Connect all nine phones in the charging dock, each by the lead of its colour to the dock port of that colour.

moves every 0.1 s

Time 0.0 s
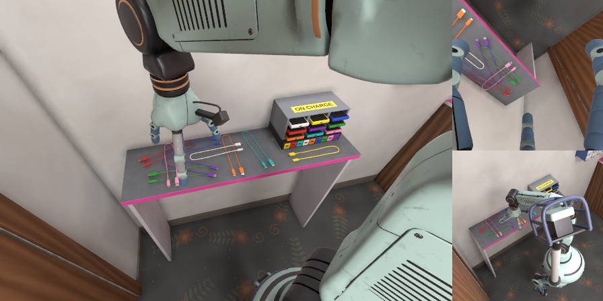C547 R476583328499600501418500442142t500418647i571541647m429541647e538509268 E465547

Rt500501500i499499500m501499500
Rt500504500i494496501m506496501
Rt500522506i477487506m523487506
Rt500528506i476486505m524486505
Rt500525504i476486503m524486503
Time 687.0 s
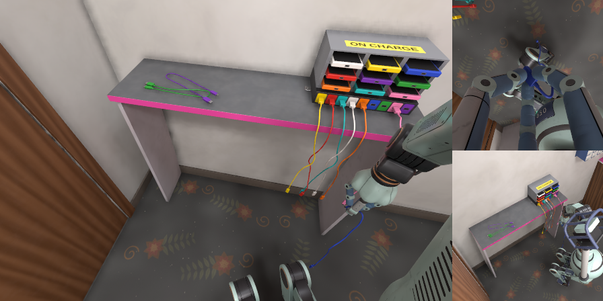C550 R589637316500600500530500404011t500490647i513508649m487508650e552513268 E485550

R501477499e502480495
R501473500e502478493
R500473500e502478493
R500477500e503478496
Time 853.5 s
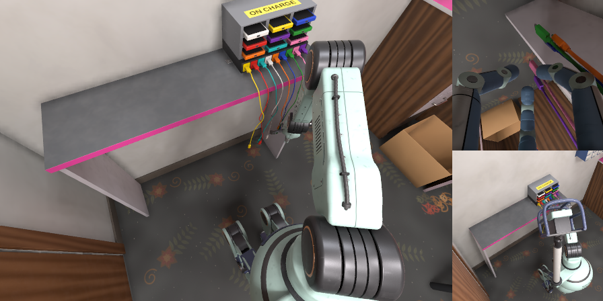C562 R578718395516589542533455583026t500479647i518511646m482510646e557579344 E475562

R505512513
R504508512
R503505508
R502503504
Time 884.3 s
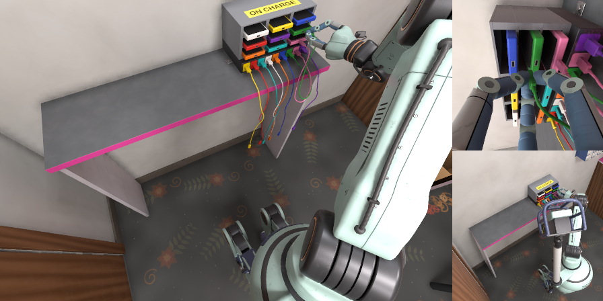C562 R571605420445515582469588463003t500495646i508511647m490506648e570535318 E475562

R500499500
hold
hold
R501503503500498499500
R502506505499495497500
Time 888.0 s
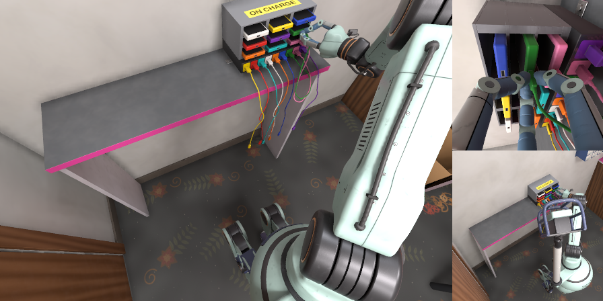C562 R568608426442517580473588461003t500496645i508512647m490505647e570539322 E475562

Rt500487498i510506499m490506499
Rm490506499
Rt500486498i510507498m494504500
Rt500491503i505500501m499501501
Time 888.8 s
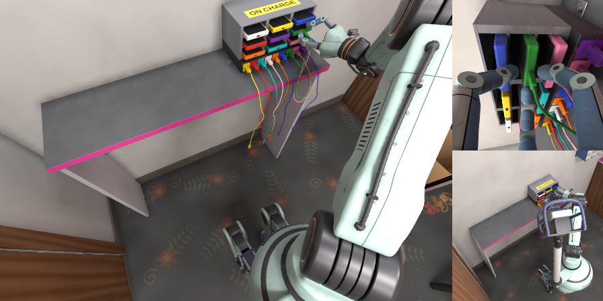C562 R568608426442517580473588461026t500479646i518512647m482510647e570539322 E475562

hold
Ri500499500
hold
R501499498
R505497490
R509495479500500499500
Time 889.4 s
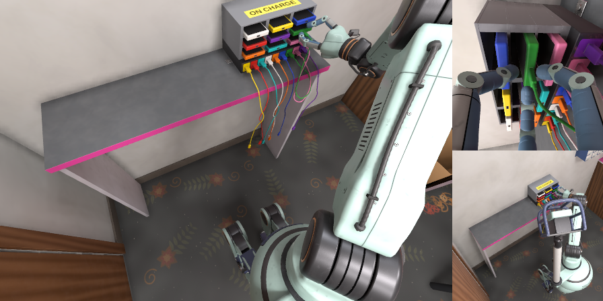C562 R569608424442517580473588461026t500479646i518511647m482510647e571538321 E475562

R512492468499500496500
R514490459497500491500
R510491449493499481500
R504495444491497472500
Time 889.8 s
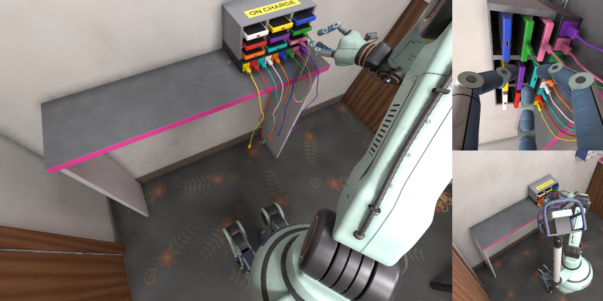C562 R574605406446530579487589457026t500479646i518511647m482510647e568526309 E475562

R499499446491494467500
R496504451491491466500
R492513458491487467500
R489520466492485469500
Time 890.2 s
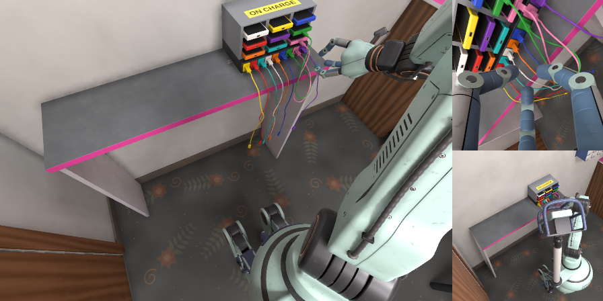C562 R573608385460562568534579448026t500479646i518511647m482510647e556513292 E475562

R487525473492482470500
R486528478492480471500
R487529483493478472500
R487529486494477473500
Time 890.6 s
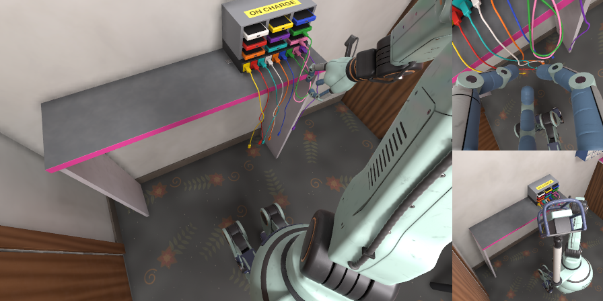C562 R568621374476582551577549458026t500479646i518511647m482510647e550511287 E475562

R487529488494475475500
R487529489495475476500
R487530490496474477500
R487530491496473478500
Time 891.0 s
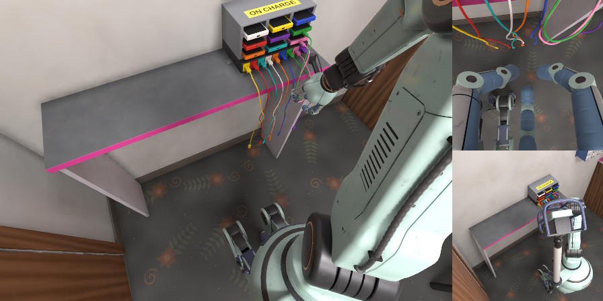C562 R563634369492592539599513491026t500479646i518511647m482510647e547512291 E475562

R487531491497472479500
R488530492498472480500
R488530492498472482500
R488530493498472483500
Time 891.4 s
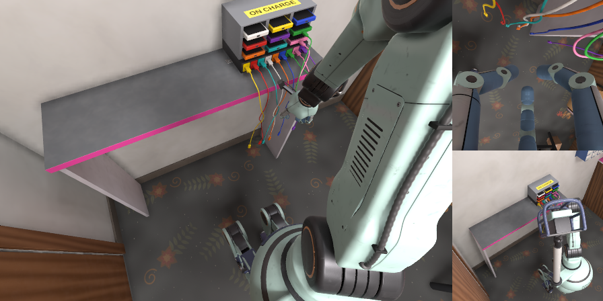C562 R557647365505593535593483532026t500479646i518511647m482510647e544516298 E475562

R489532493498471484500
R489534494498470485500
R489536495499469486500
R489539496500468487500
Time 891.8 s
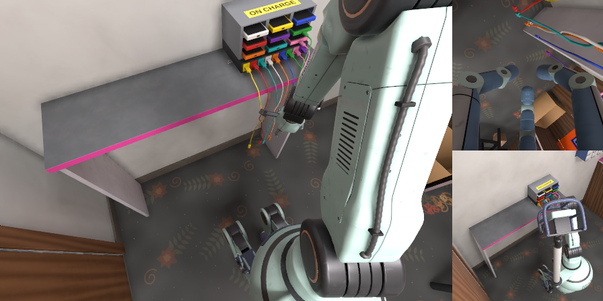C562 R553663363511592537563465569026t500479646i518511647m482510647e541524310 E475562

R490544498501467488500
R492549501501467490500
R494554507503469493500
R497556513505471496500
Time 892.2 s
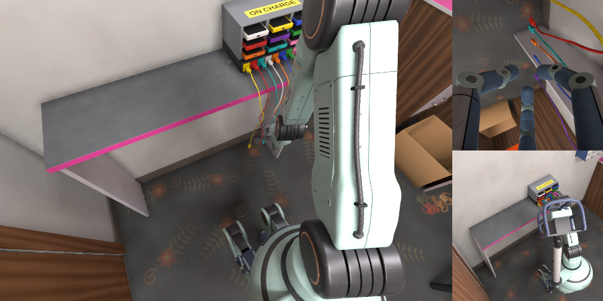C562 R549684364506590544516456588026t500479646i518511647m482510647e540542327 E475562

R499552517505477498500
R500544520505485499500
R499532519504493500500
R500523516
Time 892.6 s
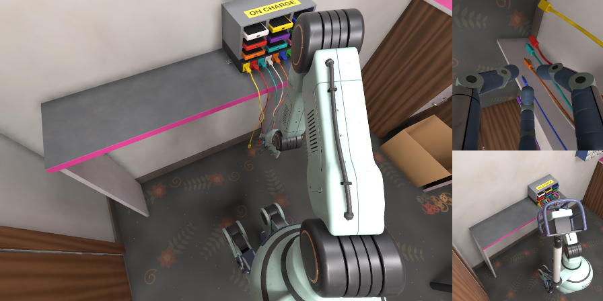C562 R548704372496587550493450586026t500479646i518511647m482510647e544563339 E475562

R500513510500500500500
hold
hold
R499501499500507500500
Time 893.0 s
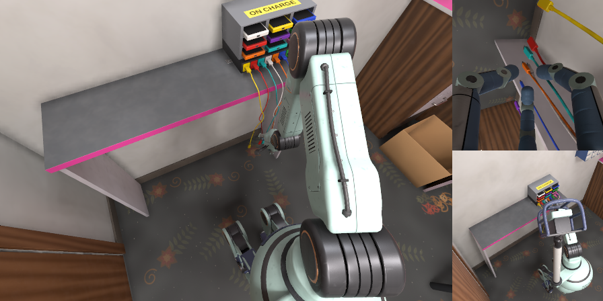C562 R548707375496587550492450586026t500479646i518511647m482510647e544567341 E475562

R496504499500513500500
R494505498500516500500
R495505498499516500500
R495505498499516500500
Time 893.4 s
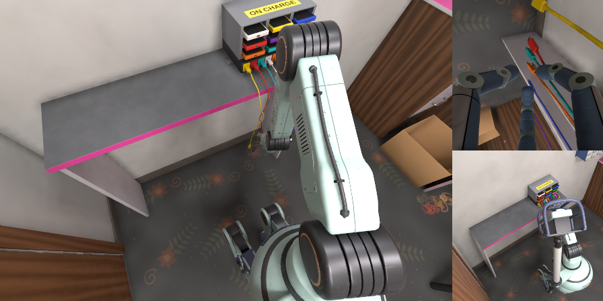C562 R546709374506587549512451586026t500479646i518511647m482510647e537568341 E475562

R494505498500516500500
R494505498500515500500
R495505498499515500500
R495505498499515500500
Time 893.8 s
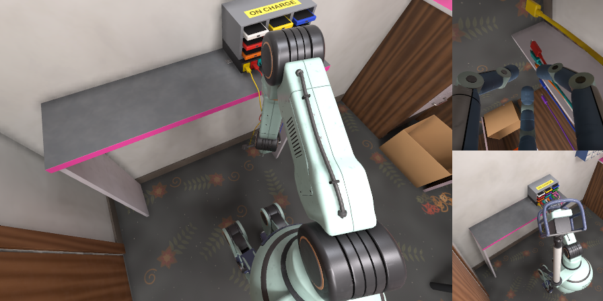C562 R544711373517587545532451581026t500479646i518511647m482510647e530570340 E475562

R495505499500516500500
R495505499500516499500
R494506499500514499500
R493509501499509500500
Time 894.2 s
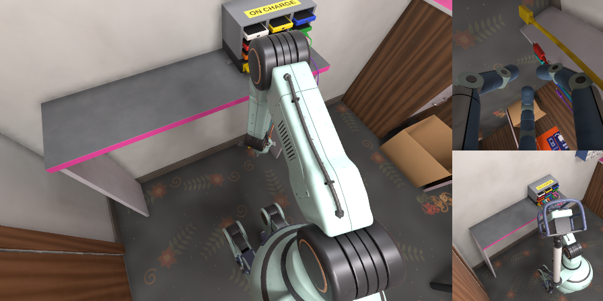C562 R542714372527587540550451572026t500479646i518511647m482510647e524573340 E475562

R493512505
R492513507
R492513508
R496510512
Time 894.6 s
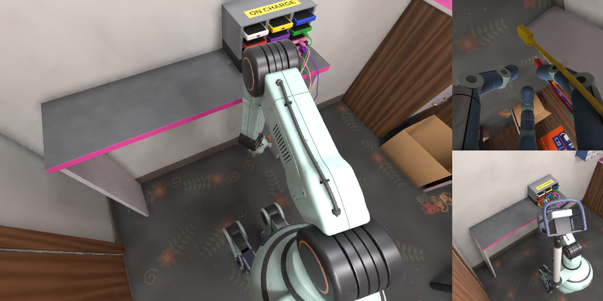C562 R538719375528588539552452571026t500479646i518511647m482510647e521578340 E475562

R501507515
R507504514
R511502510
R513500507
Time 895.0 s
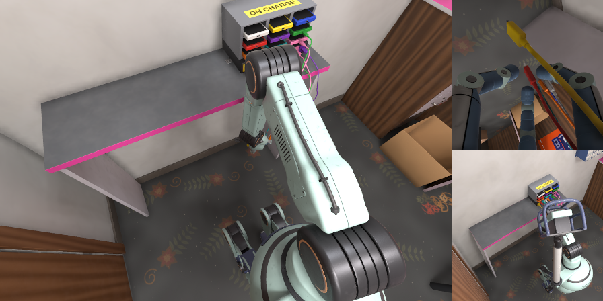C562 R541721381528588538552452571026t500479646i518511647m482510647e524581342 E475562

R512500506501499500500
R508500504501494500500
R505500502500489500500
R504500501500487501500
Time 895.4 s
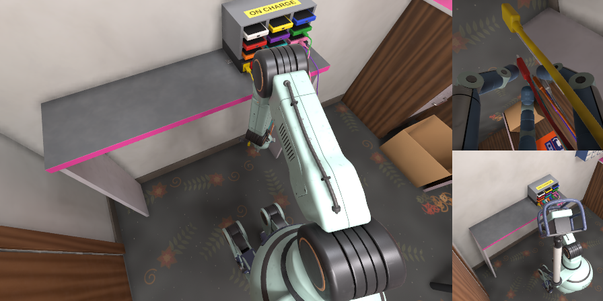C562 R545721383525588541546452575026t500479646i518511647m482510647e528581343 E475562

R503500501500486501500
R503500500500486501500
R503500501501487501500
R503500501501492500500
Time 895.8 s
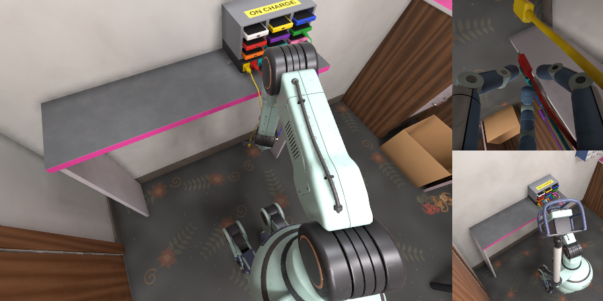C562 R546721383515588546530452582026t500479646i518511647m482510647e533581344 E475562

R502501500
hold
hold
hold
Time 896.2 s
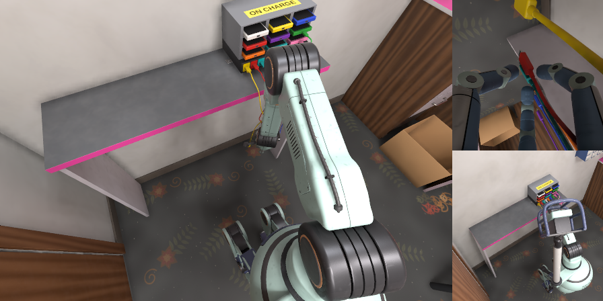C562 R546721383514587546528451583026t500479646i518511647m482510647e534581344 E475562

hold
hold
hold
hold
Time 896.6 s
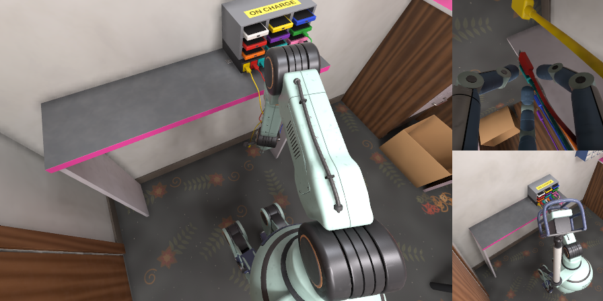C562 R546721383514587547528451583026t500479646i518511647m482510647e534581344 E475562

R500500501
R501501501
hold
hold
hold
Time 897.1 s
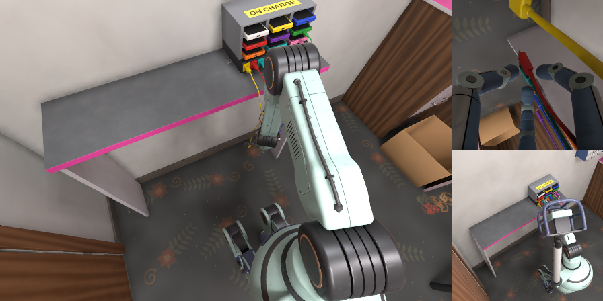C562 R546722384514587547528451583026t500479646i518511647m482510647e534581344 E475562

Rt500520496i485491496m510495500
hold
Ri486491495
Rt500514495i485489493
